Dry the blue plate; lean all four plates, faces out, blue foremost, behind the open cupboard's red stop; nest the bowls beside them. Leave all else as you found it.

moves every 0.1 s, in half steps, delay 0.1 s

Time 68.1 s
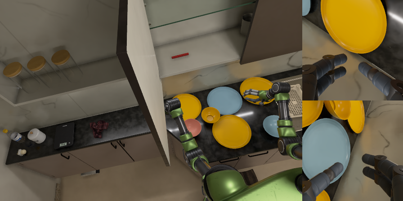C556 R612820450423550540458413527029t500477646i512523647m488523647e641801349 L482821443519577561420548464019t500519645i512483647m488483647e510798337

R647578513487542485500t500512497i500491498m500491498 L665542475512464476500
R649576509488542483500t500517493i500486496m500486496 L665538466509464476500
R650576507488542483500t500499500i500500501m500500501 L663534456509462476500
R647576505488542483500t500504499i500496499m500496499 L661530446509462476500
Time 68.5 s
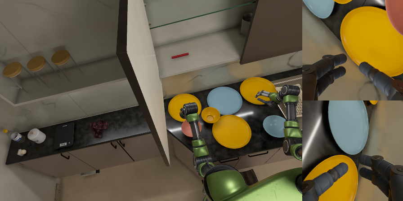C556 R636833454438559552459419543010t500488642i512515644m488515644e647801348 L509828440515571569436560453020t500519645i512482647m488482647e522805328

R636570502490540485500t500489505i500506503m500506503 L657528434508464477500
R620562501493536485500 L652524424506464476500
R593546500495528487500 L646520413505464477500
R565532498496520490500 L640520404505464477500
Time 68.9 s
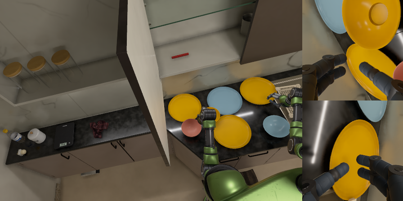C556 R657844455454566560463425555012t500486644i512515645m488515645e652800348 L532832433509566574452569445020t500519645i512482647m488482647e530810317

R537516496497512494500 L633518392504466479500
Ri500501500m500501500 L626520385504466479500
L617520377501468479500
L610524370499468480500
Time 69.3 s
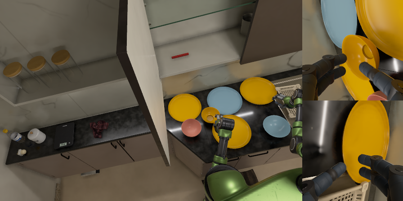C556 R668850455464569563466428560019t500481645i512517646m488517646e654799349 L555836417502563577472575439020t500519645i512482647m488482647e534814304

R499498499 L601528364497470480500
L593532362495472482500
L580538361494474483500
L571542364493476485500
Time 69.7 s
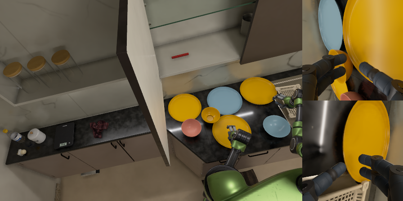C556 R669850455464569563466428561020t500481645i512518646m488518646e654799349 L573840397494564577492577436020t500519645i512482647m488482647e533815293

R497498497 L556542377493480487500
L544538396493484490500
L531530421493488493500
L520524444494492494500
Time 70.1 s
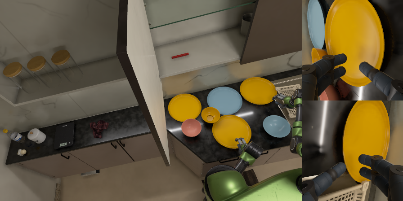C556 R668850455464569563466428561020t500481645i512518646m488518646e654799349 L585847374489567573507574433020t500519645i512482647m488482647e529816286

L512514467
hold
hold
hold
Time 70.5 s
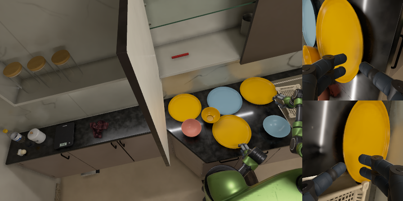C556 R668850455464569563466428561020t500481645i512518646m488518646e654799349 L588850367488569571511572432020t500519645i512482647m488482647e528816285

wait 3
R496498499 L496500499
R494498497 L493500499
hold
hold
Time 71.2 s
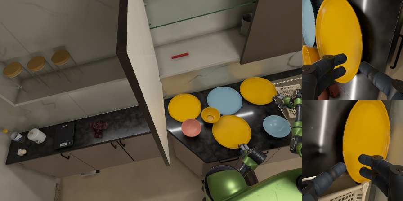C556 R668850455464569563466428561020t500481645i512518646m488518646e654799349 L588850367488569571511572432020t500519645i512482647m488482647e528816284

hold
hold
L499506501497500500500
L497514506496500499500
L496526513490500499500
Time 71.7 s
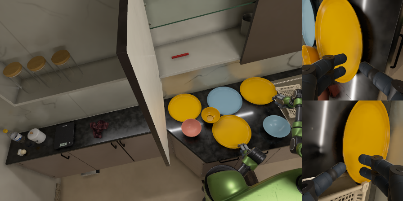C556 R668850455464569563466428561020t500481645i512518646m488518646e654799349 L587851367488570571511572431020t500519645i512482647m488482647e527816284

L495536520486500498500
L494544524484500496500
L494546527484500496500
L493540521486500498500
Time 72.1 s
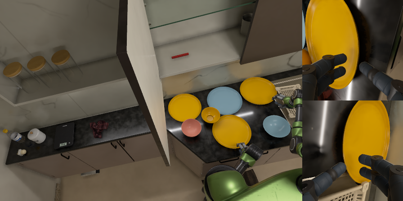C556 R668850455464569563466428561020t500481645i512518646m488518646e654799349 L587857370489575565512566426020t500519645i512482647m488482647e530816286

L495528514490500499500
L496516507
hold
hold
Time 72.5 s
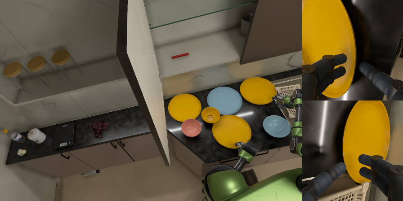C556 R668850455464569563466428561020t500481645i512518646m488518646e654799349 L586862373490578561513562423020t500519645i512482647m488482647e532816289

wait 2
L499500499t500501501
Lt500496501i500505500m500505500
L499502499
R499496499 L499504499t500495500i500505500m500506500
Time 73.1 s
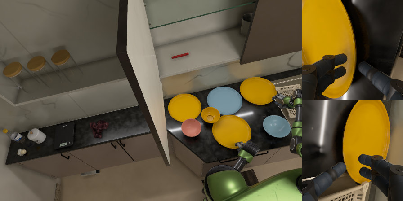C556 R668850455464569563466428561020t500481645i512518646m488518646e654799349 L586862373490578561513562423018t500518645i512483647m488483647e532816289

L499504499t500494500i500505500m500506500
Lt500494500i500505500m500506500
L499502499t500495500i500505500m500506500
L499502499t500494500i500506500m500506500
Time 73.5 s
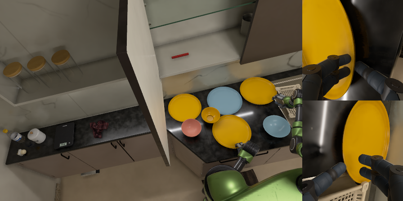C556 R668850455464569563466428561020t500481645i512518646m488518646e654799349 L586863373490578561513562423003t500510646i512490647m488490647e532816289

Lt500499499i500503499m500502499
L500500497t500490495i500508497m500509496
L503496494504500501500t500480488i500515492m500517491
L507488490511500503500t500474484i500520489m500522488
L511478486520500502500i500520489
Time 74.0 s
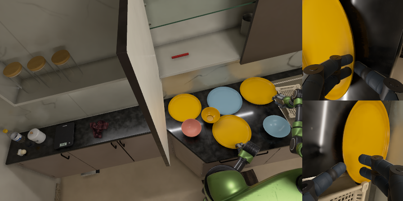C556 R668850455464569563466428561020t500481645i512518646m488518646e654799349 L586863373489578561512562423000t500508645i512492647m488492647e532816289

L514464480530500503500
L518450475540500505500t500476486
L518434473547500506500t500477486
L516420471551500507500
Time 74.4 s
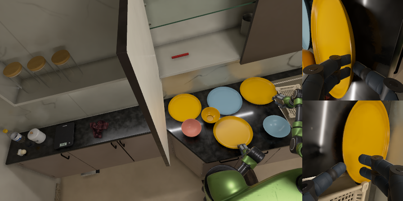C556 R668850455464569563466428561020t500481645i512518646m488518646e654799349 L589857370487566574511575435000t500506644i512492647m488492647e529816286

L512412470545500507500t500478487i500522488m500522488
L509410470538500506500
L505418474528500505500t500480489i500525486m500524487
L504436479
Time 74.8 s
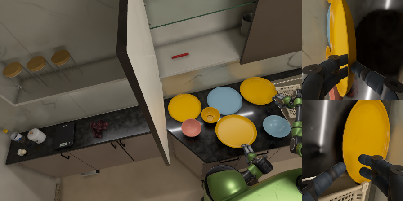C556 R668850455464569563466428561020t500481645i512518646m488518646e654799349 L591843366485546587507589454000t500505643i512490647m488491647e525816283

L501456484510500501500
L500476492506500500500
hold
hold
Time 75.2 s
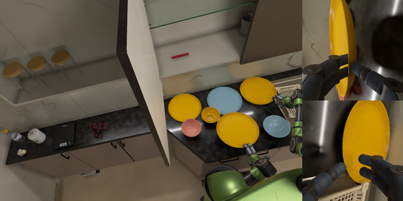C556 R668850455464569563466428561020t500481645i512518646m488518646e654799349 L592836364485541590507591459000t500505643i512490647m488491647e524816282

hold
L496486499506498500500
L494470500508494497500
L489442503515490493500t500481490i500525486
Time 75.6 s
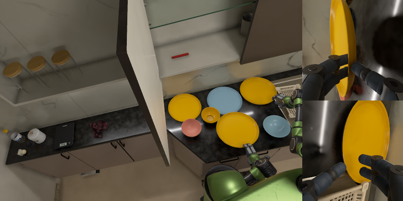C556 R668850455464569563466428561020t500481645i512518646m488518646e654799349 L591835364485540590507592460000t500505643i512490647m488491647e524816282

L486414506522484488500
L479386508528480485500
L476364508533474482500
L470352508536472482500
